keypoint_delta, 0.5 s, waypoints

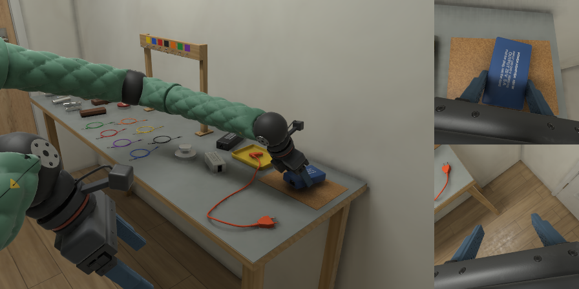R -111 364 383, 55 82 16, 29 0 -96, 85. L 242 502 877, 50 82 27, 48 0 -88, 64. Camera 534, 0 42 91, 100 -1 0

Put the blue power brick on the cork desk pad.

R500500500500500500500500500 L499512499497499510506499492
